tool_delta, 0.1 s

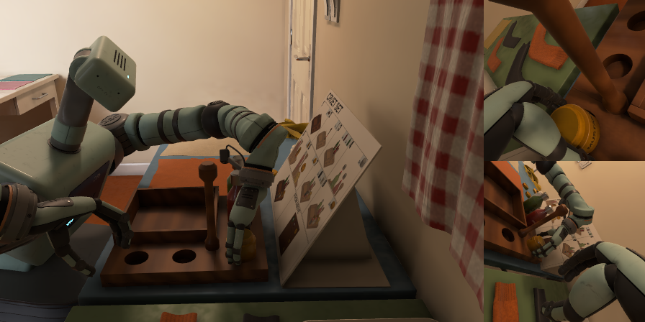R -188 311 461, 40 91 8, 63 -34 70, 40, tips 13 13 104, 18 66 105, 4 65 105. L -13 430 664, -3 98 18, 30 -16 94, 72, tips 12 4 105, 18 -82 105, 4 -81 105. Base. Camera 482, -1 37 93, 100 2 0

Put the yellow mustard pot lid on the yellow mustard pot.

R500500500500500500499t500500500i500500500m500500500 L501503481500500500501t500500500i500500500m500500500 B500500500
